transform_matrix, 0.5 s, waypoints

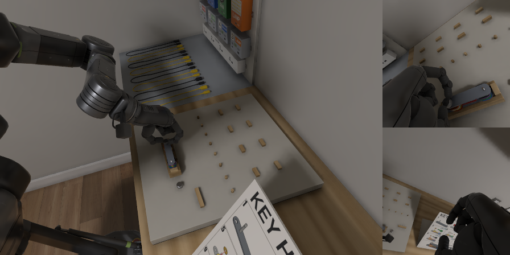R 298 46 563, 0 0 -100, 100 0 0, 11, tips 18 29 106, 17 65 108, 6 44 74, -10 40 66, -21 39 60. L 351 215 68, 0 0 -100, -90 -43 0, 0, tips 9 -36 106, 27 -57 108, 7 -45 70, -10 -42 62, -22 -41 56. Base. Camera 472 -204 533, -8 71 -70, 99 -1 -12
right matrix: 0.001 1.000 -0.002 0.298 1.000 -0.001 -0.004 0.046 -0.004 -0.002 -1.000 0.563; gripper: 0.011; thumb: 0.018 0.029 0.106; index: 0.017 0.065 0.108; middle: 0.006 0.044 0.074; ring: -0.010 0.040 0.066; little: -0.021 0.039 0.060
left matrix: 0.431 -0.902 -0.001 0.351 -0.902 -0.431 -0.001 0.215 0.001 0.001 -1.000 0.068; gripper: 0.000; thumb: 0.009 -0.036 0.106; index: 0.027 -0.057 0.108; middle: 0.007 -0.045 0.070; ring: -0.010 -0.042 0.062; little: -0.022 -0.041 0.056
base: 0.000 0.000 0.000

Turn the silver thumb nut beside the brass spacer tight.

right thumb: 0.018 0.028 0.106; middle: 0.006 0.044 0.075; ring: -0.010 0.041 0.066; little: -0.020 0.039 0.060
left matrix: 0.431 -0.902 -0.001 0.351 -0.902 -0.431 -0.001 0.215 0.001 0.002 -1.000 0.067; gripper: 0.008; thumb: 0.020 -0.031 0.106; index: 0.018 -0.064 0.108; middle: 0.007 -0.045 0.069; ring: -0.010 -0.042 0.063; little: -0.021 -0.041 0.055
